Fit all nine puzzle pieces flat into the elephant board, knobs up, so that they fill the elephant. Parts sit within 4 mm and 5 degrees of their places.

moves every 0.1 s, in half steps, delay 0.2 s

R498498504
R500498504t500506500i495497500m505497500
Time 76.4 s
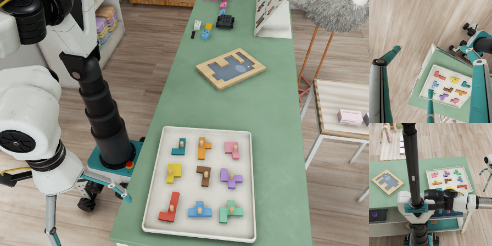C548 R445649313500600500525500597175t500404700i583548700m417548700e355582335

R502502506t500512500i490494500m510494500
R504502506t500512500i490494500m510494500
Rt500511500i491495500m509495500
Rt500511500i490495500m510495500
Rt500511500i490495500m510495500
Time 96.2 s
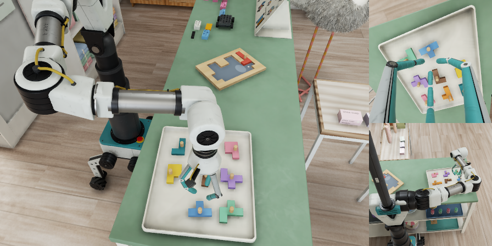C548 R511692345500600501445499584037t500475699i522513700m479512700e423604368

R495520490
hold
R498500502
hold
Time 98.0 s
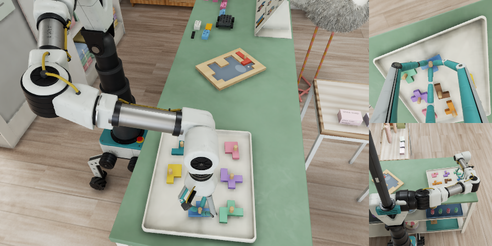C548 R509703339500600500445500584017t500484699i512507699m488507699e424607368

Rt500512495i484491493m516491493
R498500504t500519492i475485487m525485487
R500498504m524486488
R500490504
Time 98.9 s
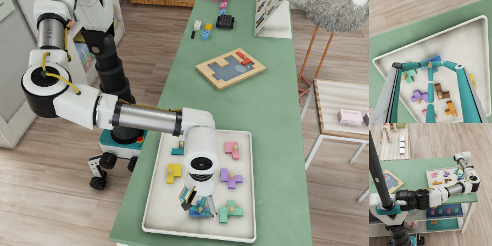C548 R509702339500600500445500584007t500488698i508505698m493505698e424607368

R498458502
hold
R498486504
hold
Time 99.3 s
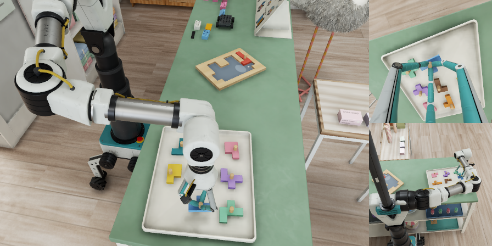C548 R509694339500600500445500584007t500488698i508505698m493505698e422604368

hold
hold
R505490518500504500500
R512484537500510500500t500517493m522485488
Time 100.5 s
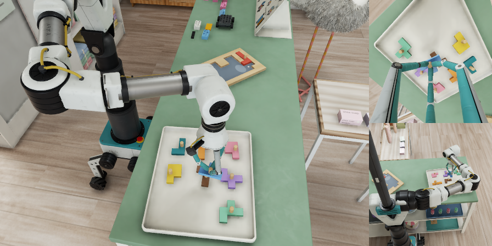C548 R519686366500600499478501598007t500488698i507505698m493505698e426604368

R556494670502582500500e580522529
R556496670500582500500e586526535
R556496670502582500500e592528542
R556498672502582500500e595530550
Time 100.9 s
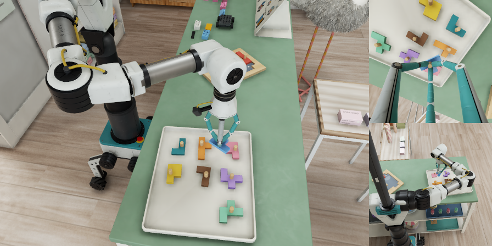C548 R528686392500600500520500598007t500488698i507505698m493505698e437607372

R556498672502582500500t500517494i478485488m522485488e601530558
R556498672500582500500
R556496672500582500500
R554496670500582500500
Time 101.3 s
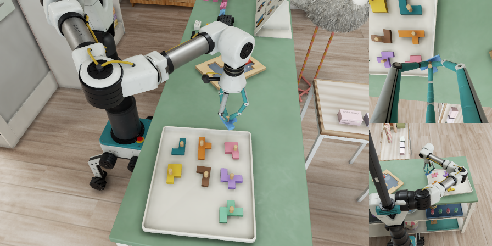C548 R537686418499600500560500580007t500488698i508505698m493505698e451611379

R556496670500582498500
R556498670500582498500e598526600
R556498672500582498500e596522608
R556496672500582500500e593518618
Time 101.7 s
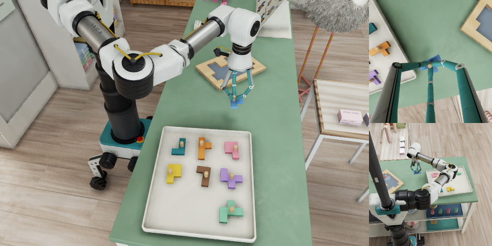C548 R546686444499600500588500548007t500488698i508504697m493504698e468616391

R556496672500582500500e586518626
R556496672500582498500e580516633
R556498670500578498500e573512641
R554500670500570498500e567506648
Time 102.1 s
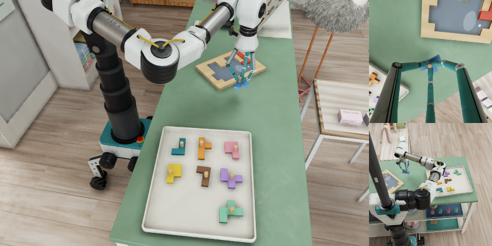C548 R555686470499600500600501506007t500488698i508504697m493504698e483620409

R554506670500560498500
R554512668500548498500
R549528651500534498500
R540544629500522498500
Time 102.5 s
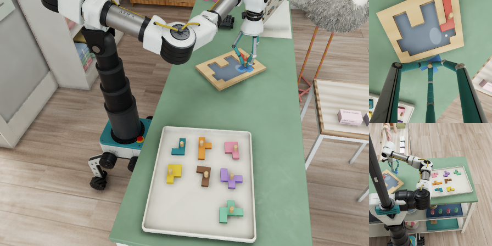C548 R564686496499600500595501470007t500488698i508504697m493504698e494621432

R525554586
R513554549
R503542518
R500528506
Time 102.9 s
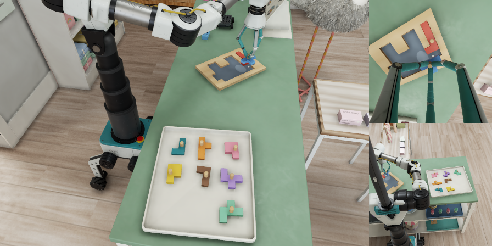C548 R570693514499600500591501458007t500488698i508504697m493504698e498621455

R498516502
R498508502
hold
hold
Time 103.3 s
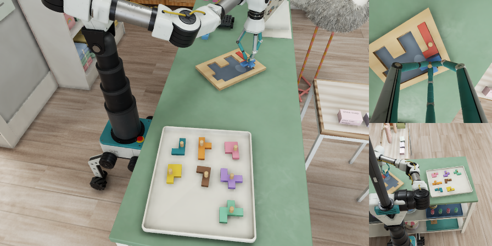C548 R570698516500600500591500458007t500488698i508504697m493504698e498624458

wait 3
R498502502500502500500
R498506502500504500500
R498510502
R498512502
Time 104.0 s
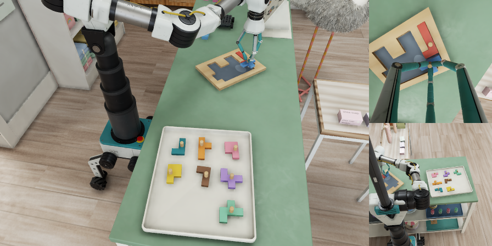C548 R570698515500600500591500458007t500488698i508504697m493504698e498624458

R498514502
R498516504t500517494i478485489m522484488
R500516504
R502514506
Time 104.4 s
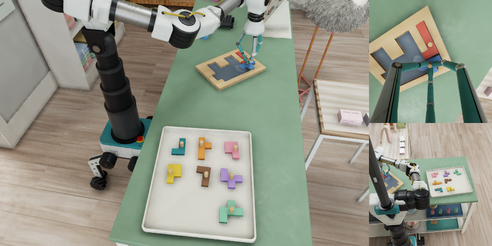C548 R570701515500600501590500456007t500488698i508504697m493504698e497625459

R502510504e503494512
hold
hold
hold
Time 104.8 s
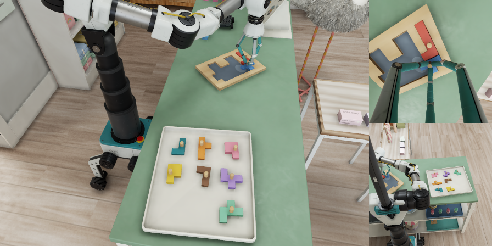C548 R571703516500600501590500456007t500488698i508504697m492504697e497626460

hold
Rt500513496i484488492m518489492
Rt500504499i494496498m506496498
Rt500499500i501500500m499500500
R498500502t500499500i501501500m499500500
Rt500498500i501501500m498501500
R498498502t500498500i502501500
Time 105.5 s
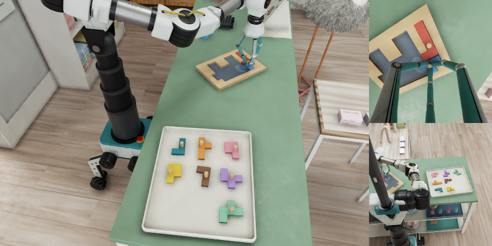C548 R571703516500600500590500456010t500486698i509505698m491504698e497625460

R498494502t500494500i507504500m493504500
R498490502t500490501i511506501m490506501
R500476502t500492501i510506501m490506501
R498458498i506504501m494504501
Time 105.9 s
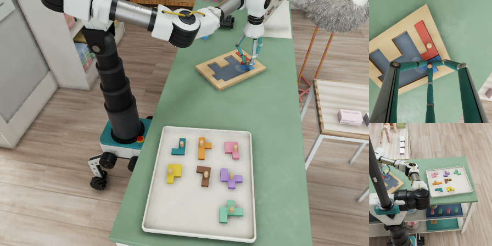C548 R571703516500600501590500456020t500481698i513507698m487507698e497625460

R495434482500498500500
R489418457500494500500
R479422415500486500500m499501500
R470438376500480500500t500499500e484486369
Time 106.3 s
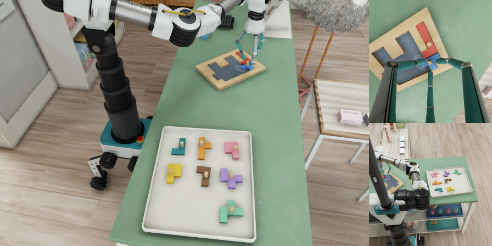C548 R571697515500600501590500457036t500475699i521512699m479512699e498623458

R463460345498468500500e471492352
R460476331500460502500e459494349
R461488327500450502500i501500500e451492355
R461494327500446502500e442490362
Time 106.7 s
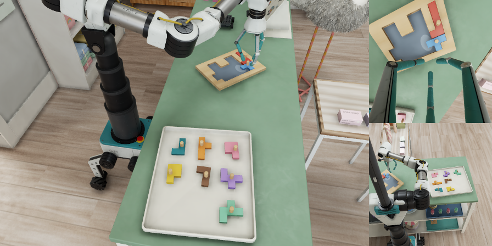C548 R567688496501600500595499467038t500474699i521512699m478513699e496621440

R460498329498442502500e438488372
R460498329498440502500e431484378
R458498329498440502500
R458496329500440502500
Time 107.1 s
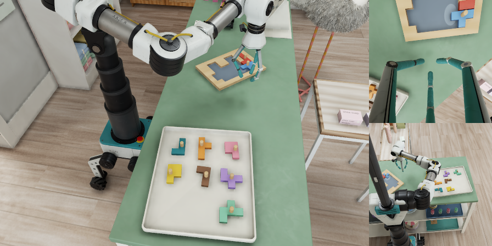C548 R561687469500600501600500495038t500474699i522512699m478513699e487620417

R461496327500440500500
R460498329500438500500
R461498327500438500500
R461496327498438500500e422474425
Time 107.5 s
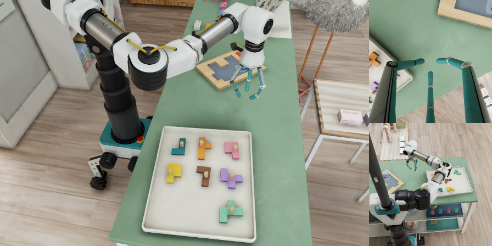C548 R555687442500600501596500527038t500474699i522512699m478513699e476618400

R461496327498440500500e424472431
R460496329498440500500e428472439
R460498329498440500500e433476448
R460496329500438500500e439480456
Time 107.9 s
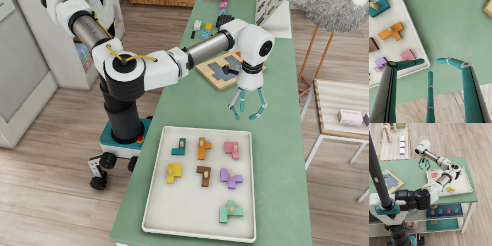C548 R550687416500600500582500557038t500474699i522512699m478513699e463614387

R461498327500438500500e444480462
R459496327498438500500e450482469
R459500327498440500500e459484475
R458502329498442500500e469486482
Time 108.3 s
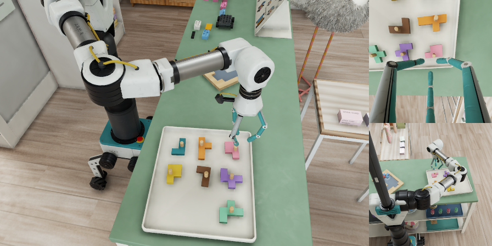C548 R544687389500600501560500580038t500474699i522512699m478513699e453610380

R460508329498448500500
R460516331498454500500
R463530345498462500500
R468540368498472500500
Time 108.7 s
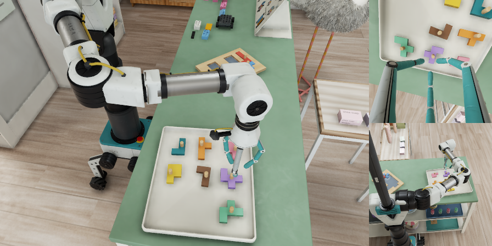C548 R538688362499600501534500594038t500474699i522512699m478513699e447608376

R476548404498482500500
R484546441
R490534471
R495518490
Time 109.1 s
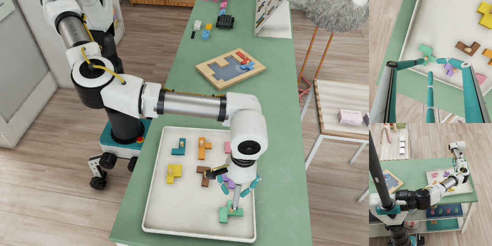C548 R534695342499600501519499598038t500474699i522512699m478513699e449609377

hold
hold
hold
hold
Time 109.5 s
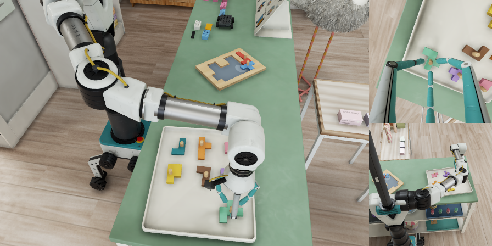C548 R533698339499600500518500598038t500474699i522512699m478513699e450611378

R496508502t500505500i496498500m504498500
R496520500t500511500i491495500m509495500
R496528500t500512500i490495500m510495500
R498528502t500506500i495497500m505497500
R498518504t500506498i493496498m507496498
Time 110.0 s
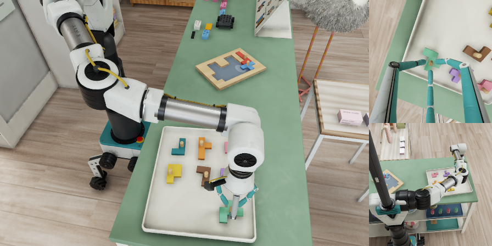C548 R533701339499600500518500598024t500482699i516509699m484509699e450612378

R496510504t500502500i499499500m501499500
Rt500502499i497499499m503498499
Rt500508497i489494496m511494496
Rt500516494i479488491m521488491
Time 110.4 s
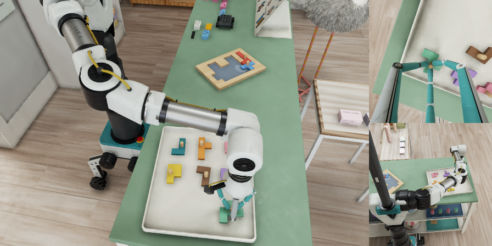C548 R533704338499600500518500598012t500488699i511506699m489506699e451613379

R498494504t500512496i484491493m516491493
R498488504m516491493
R498478504t500511496i484491493m517490493
R498460504t500512496
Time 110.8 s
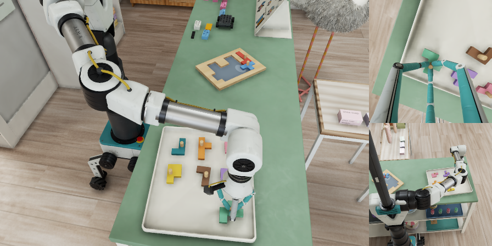C548 R533704338499600500518500598008t500491698i509505698m491505698e451614379

R498444504i483490492m518490492e498476494
R498438504t500513495i482490492
R498440504m519489491
R496458504t500514495i481490492
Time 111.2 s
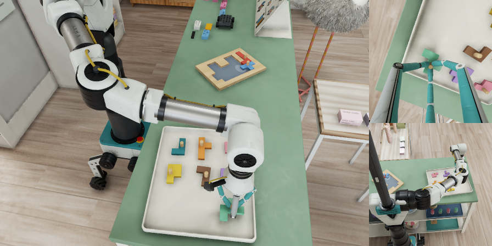C548 R533699338499600500518500598008t500491698i509505698m491505698e450612378

Ri481489491m520488491
Ri480489491
Rt500515494m521488490
R498494502i479489490
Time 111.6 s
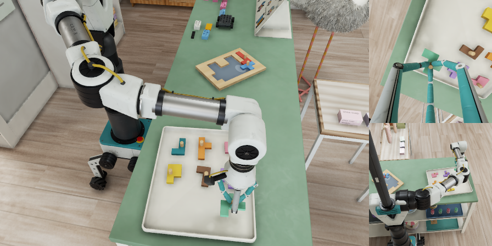C548 R533693339500600500518500598007t500491698i509505698m491505698e449608377

Ri479488490m522487489
R498494506t500516494i478488490m523487489
R499490520500504500500i477487489
R502484540500512500500m524486489
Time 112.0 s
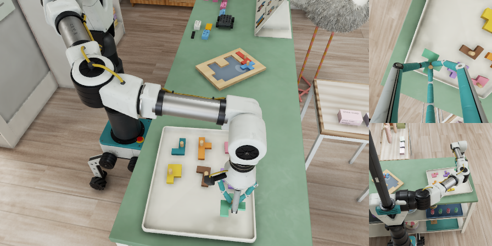C548 R533693338499600500518500598007t500491697i509505698m491505698e449608377

R507474575500524500500
R511468607500534500500
R517466639500548500500
R518470661500562500500e492500498
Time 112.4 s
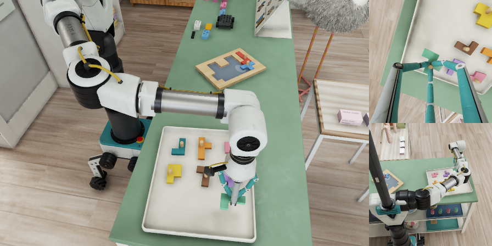C548 R534691345499600500525500597007t500491697i509505698m491505698e447608376

R519476676500572500500e504502502
R521484682502578500500e517508509
R521490684502582500500e529516516
R521494684502584500500e541520523
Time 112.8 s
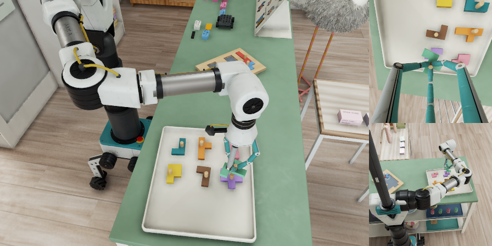C548 R537687368500600499554501584007t500491697i509505698m491505698e444608375

R523496684502584500500e546520527
R523496686502584500500
R521496684502584500500
R521496684500584500500
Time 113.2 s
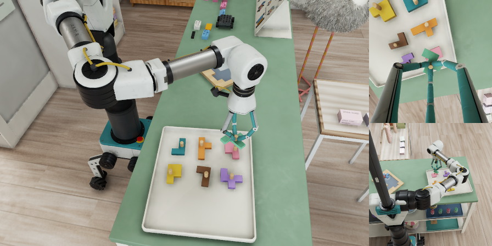C548 R540686396500600500585501553007t500491697i509505698m491505698e449610378

R521496684500584500500
R521498684502584500500e576528563
R523498684502584500500
R521498684502584500500
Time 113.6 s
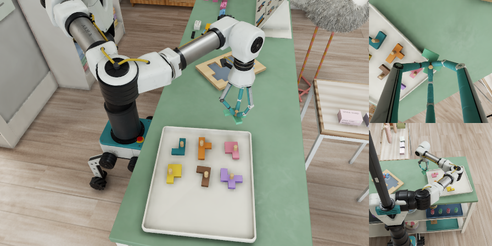C548 R544686424500600500599500511007t500491697i509505698m491505698e460614385

R521498684500584500500
R521498684500584500500
R523496684500582500500e580526607
R523496684500582498500e575524615
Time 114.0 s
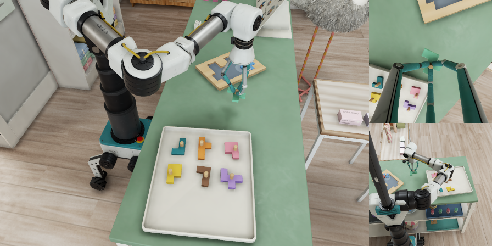C548 R548686452499600500595501468007t500491697i509505698m491505698e472619397

R523496684500580498500e573518623
R521500684500576498500
R521504684500564498500
R521512680500552498500
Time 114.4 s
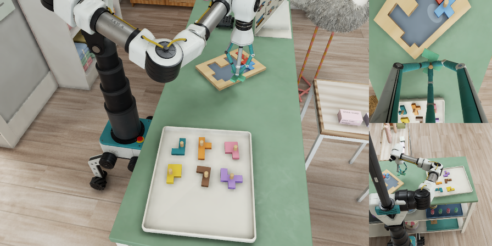C548 R552686480500600500572501431007t500491697i509505698m491505698e485623414

R518528665500538498500
R515544641500524498500
R508554597500514500500i476488489m524486488
R503556552e503518548
